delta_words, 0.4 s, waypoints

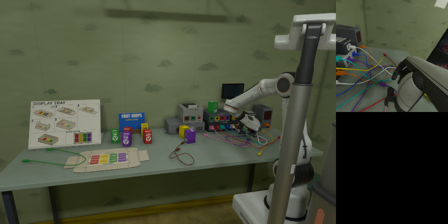R 540 513 1272, 9 91 40, 99 -4 -14, 15, tips 24 42 155, 26 92 156, 9 63 101, -14 57 89, -31 56 80. Base. Camera 1391, 0 27 96, 100 -1 0

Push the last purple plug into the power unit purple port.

R right 6 down 24 away 11 cw 2 tipright 1 close 2t500501500i499500501m500499505r499500504l500500504 B500500500
